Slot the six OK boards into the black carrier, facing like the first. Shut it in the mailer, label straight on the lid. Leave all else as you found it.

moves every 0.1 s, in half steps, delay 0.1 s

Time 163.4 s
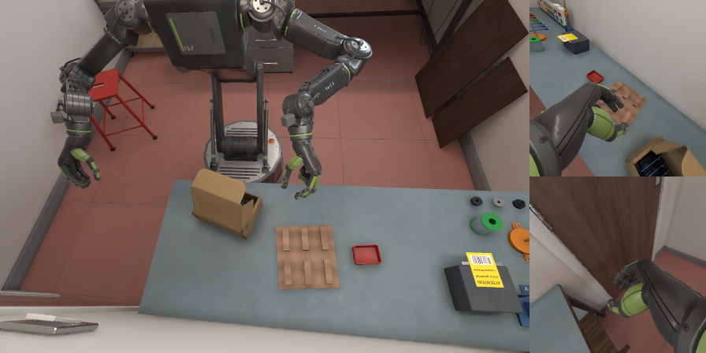C562 R352658335543568441412515454030t515524625i522570625m504570625r488570621l472572609e312647435 L503658323449568447420485558030t515475624i524431626m506431625r490460566l479460559e554634423

hold
R501498502
L501500502
R501498502
L501498502
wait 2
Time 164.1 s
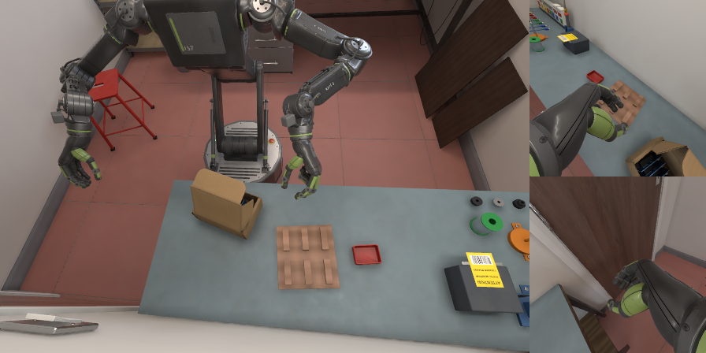C562 R352658335543568441412515454030t515524625i522570625m504570625r488570621l472572609e312647435 L504659323449568447420485558030t515475624i524431626m506431625r490460566l479460559e554634423

hold
B500505498
B500512494
B499521490
R508496501 B499530487
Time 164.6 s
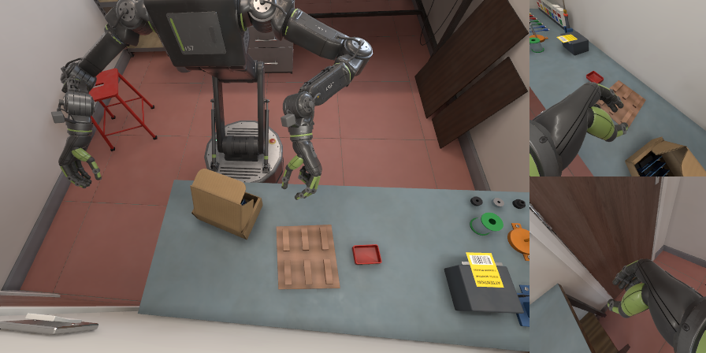C562 R353658336543568440412516455030t515524625i522570625m504570625r488570621l472572609e314647436 L504658322449568448420485558030t515475624i524431626m506431625r490460566l479460559e555634422

B499539484
B499545480
B499551477
B499555475
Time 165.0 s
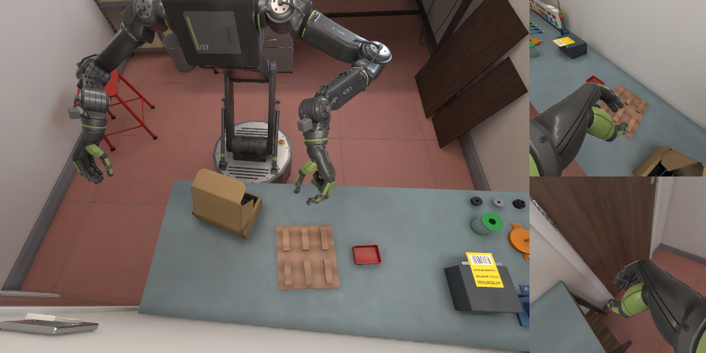C562 R363658339540568438410515459030t515524625i522570625m504570625r488570621l472572609e328647440 L513658318446568450423485562030t515475624i524431626m506431625r490460566l479460559e569633416

B499559473
B499562472
B499564472
B499564471
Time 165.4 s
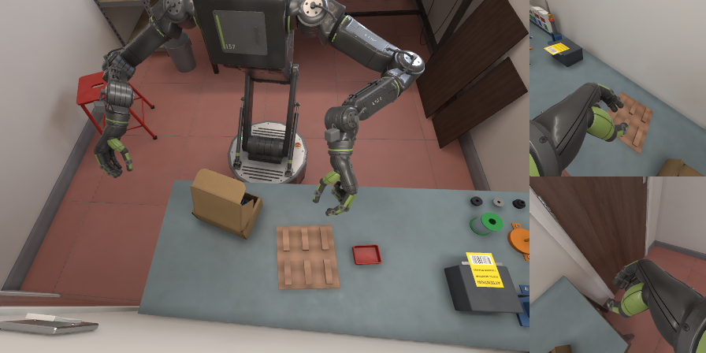C562 R378658343535568435407515467030t515524625i522570625m504570625r488570621l472572609e351647447 L526658310443568455428485568030t515475624i524431626m506431625r490460566l479460559e589634403

B499564472
B499561473
B500557474
B500553476
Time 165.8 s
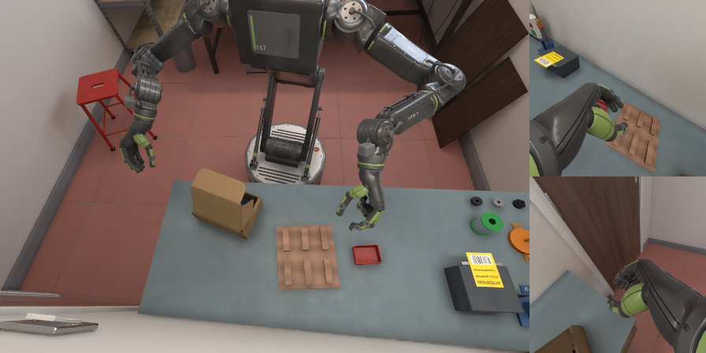C562 R395658346529568433404515475030t515524625i522570625m504570625r488570621l472572609e377647452 L540659300439568460435485574030t515475624i524431626m506431625r490460566l479460559e610634387

B499548479
B499541482
B499534485
B499525488
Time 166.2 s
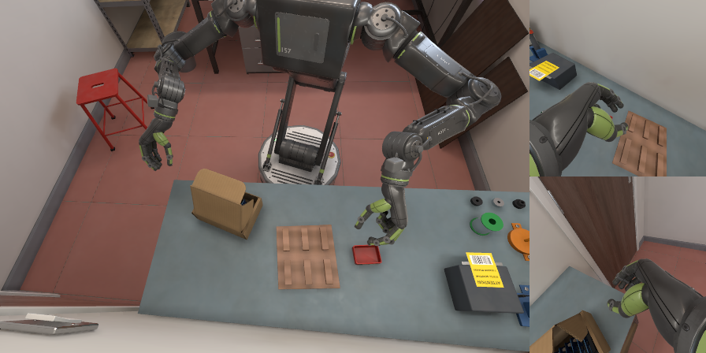C562 R408658347524568431403515481030t515524625i522570625m504570625r488570621l472572609e397647454 L549659291436568464440485578030t515475624i524431626m506431625r490460566l479460559e626634374

B499517492
B500509496
hold
hold
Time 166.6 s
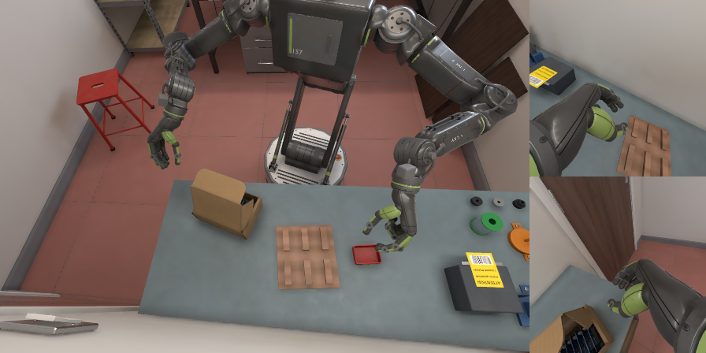C562 R413658348522568430402515484030t515524625i522570625m504570625r488570621l472572609e405647455 L553659288435568466442485580030t515475624i524431626m506431625r490460566l479460559e631634368

hold
hold
hold
hold
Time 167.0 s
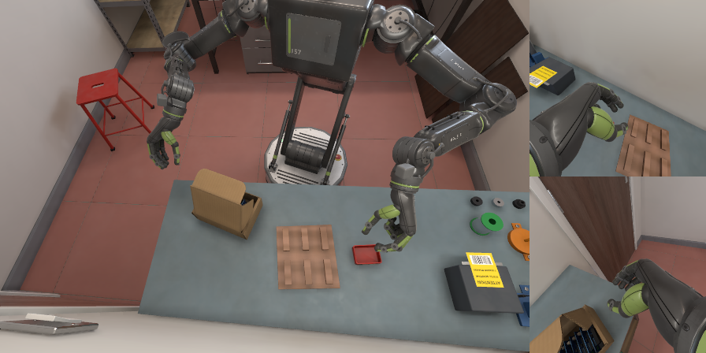C562 R412658348522568430403515484030t515524625i522570625m504570625r488570621l472572609e405647455 L552658288435568466442485580030t515475624i524431626m506431625r490460566l479460559e631634369

hold
hold
R504498499 L475498513
R512498496 L448498524
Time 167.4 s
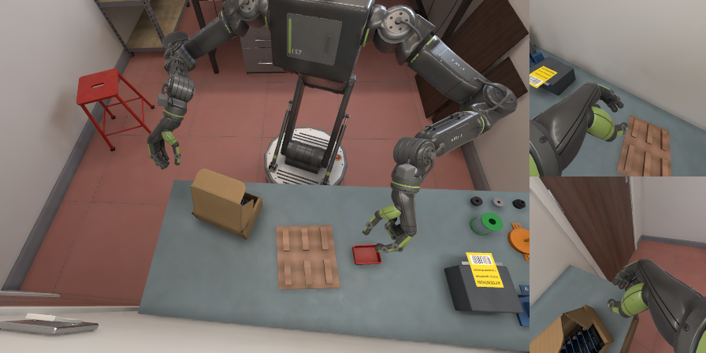C562 R413658348522568430402515484030t515524625i522570625m504570625r488570621l472572609e405647455 L552659288435568466442485580030t515475624i524431626m506431625r490460566l479460559e631634369

R518498495 L422498532
R521498492 L407496538
R523498491 L399498544e427524458
R523496491 L397498545e418522460
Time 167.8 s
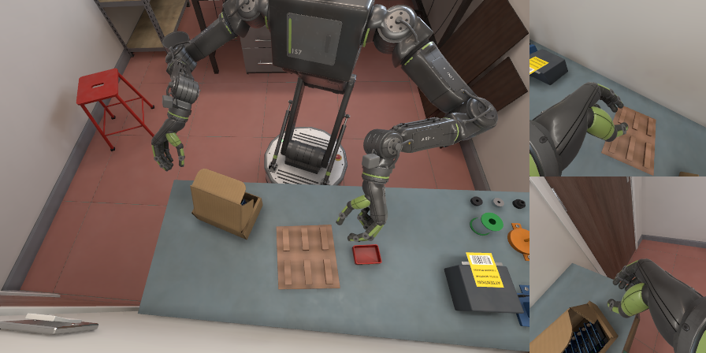C562 R417658346522568430402515484030t515524625i522570625m504570625r488570621l472572609e406648452 L534658296435568466442485580030t515475624i524431626m506431625r490460566l479460559e621639362

R523496491 L396496543e410522463
R520498493 L396496543501500502500e405518466
R512498496 L397498545e403516473
R509498499 L399498544e400512479
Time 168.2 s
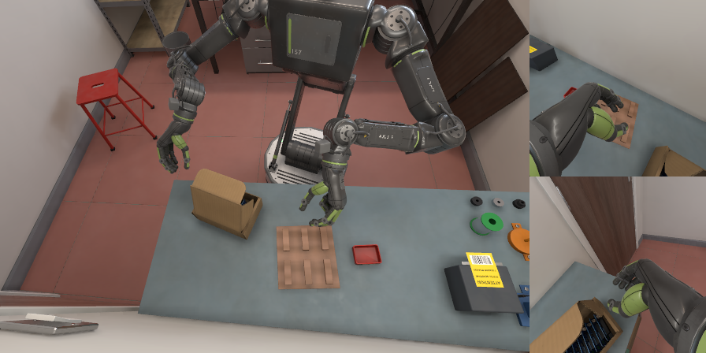C562 R421658344522568430402515484030t515524625i522570625m504570625r488570621l472572609e408650448 L511658306435568466442485580030t515475624i524431626m506431625r490460566l479460559e602643354

L407498541e405508486
R501498502 L421498533e417506492
L450498523e446502496
L476496512
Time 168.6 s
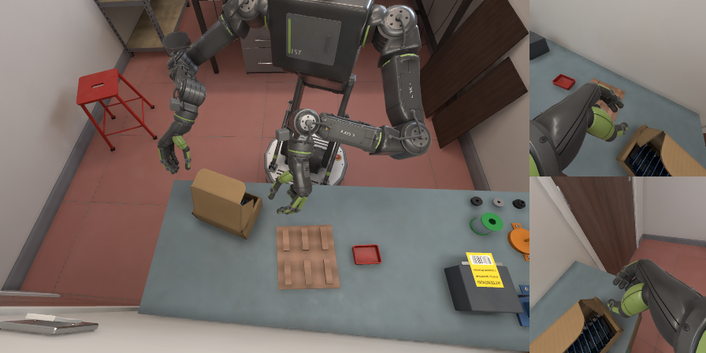C562 R421658343522568430403515484030t515524625i522570625m504570625r488570621l472572609e408650447 L491658314435568466442485580030t515475624i524431626m506431625r490460566l479460559e582645351

L493498505
hold
hold
hold
hold
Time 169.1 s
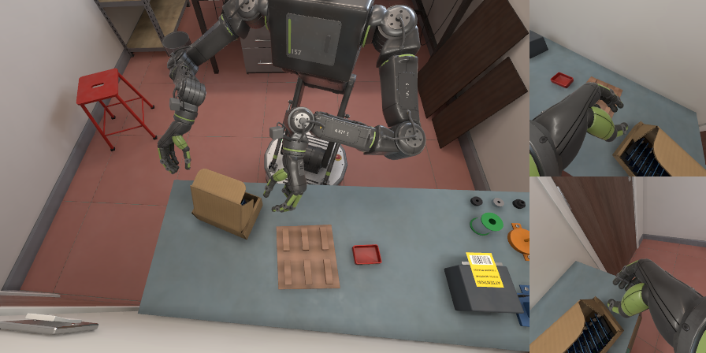C562 R422658343522568430403515484030t515524625i522570625m504570625r488570621l472572609e408650447 L489658315435568466442485580030t515475624i524431626m506431625r490460566l479460559e578645351

R515504494 L487504506
R529510485 L472510509
R535512480 L462514509
R538514478 L458516510
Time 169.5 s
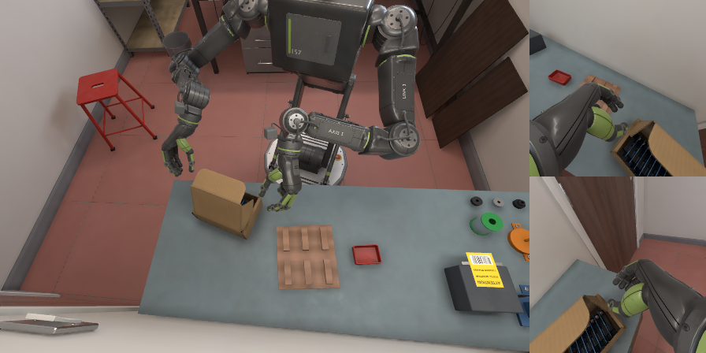C562 R425660341522568430403515484030t515524625i522570625m504570625r488570621l472572609e410651445 L485660316435568466442485580030t515475624i524431626m506431625r490460566l479460559e575646352

R537516479500500500500 L461518510
R533518482 L465518510
R521520485e511506485 L475520503e476502504
R512524486 L483522497501500502500
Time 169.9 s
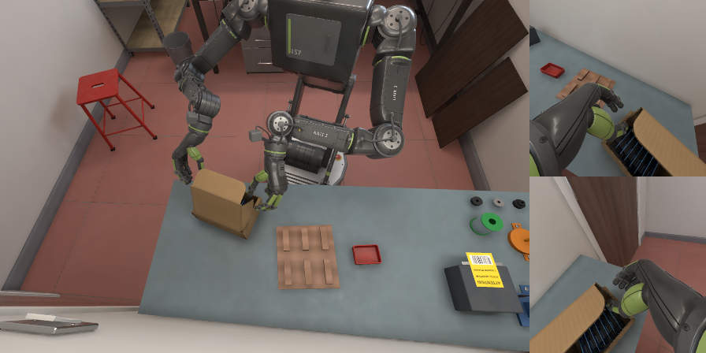C562 R432664336522568430403516484030t515524625i522570625m504570625r488570621l472572609e414655439 L476664318435568466442485580030t515475624i524431626m506431625r490460566l479460559e567648353

R509520489 L488522496
R509518491 L492520496
R504508495 L496510498
hold
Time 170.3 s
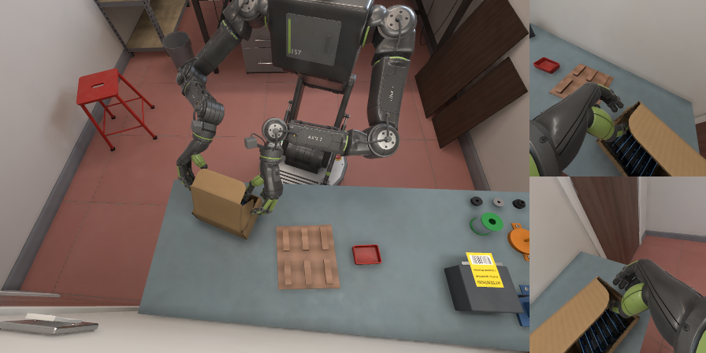C562 R433668334523568430403516484030t515524625i522570625m504570625r488570621l472572609e416656437 L473669317435568466442484580030t515475624i524431626m506431625r490460566l479460559e564649355

hold
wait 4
L504496499
hold
hold
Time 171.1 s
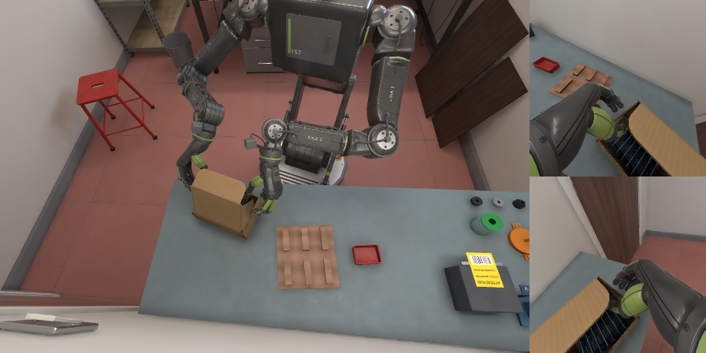C562 R433669334522568430403516484030t515524625i522570625m504570625r488570621l472572609e416657437 L473669317435568466442484580030t515475624i524431626m506431625r490460566l479460559e564649355

hold
Rt500505500i499495500m500495500r500495500l500495500 Lt500494500i500506500m500505500
hold
Rt500505500i500495500m500494500r500495500l500494500 Li500506500m500505500
Rt500505500i500495500m500495500r500495500l501494500 Lt500496500i500506500m500505500
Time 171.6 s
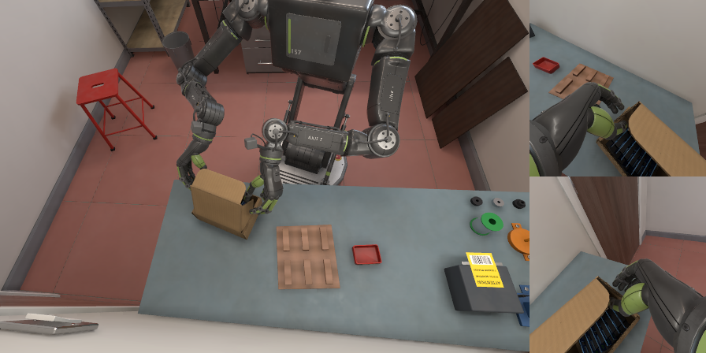C562 R433668334522568430403516484022t515529625i521565625m504565626r488565622l472568609e416657437 L474669317435568466442484580020t515471624i524436626m506435625r490460566l479460559e564649355

Rt500504500i500495500m500495500r500495500l501494500 Lt500496500i500506500m500505500
Rt500505500i500495500m500494500r500495500l500494500 Lt500496500i500507500m500505500
Rt500505500i500495500m500494500r500495500l500494500 Lt500496500i500507500m500505500
Rt500505500i500494500m500494500r500495500l500494500 Lt500496500i500507499m500505500
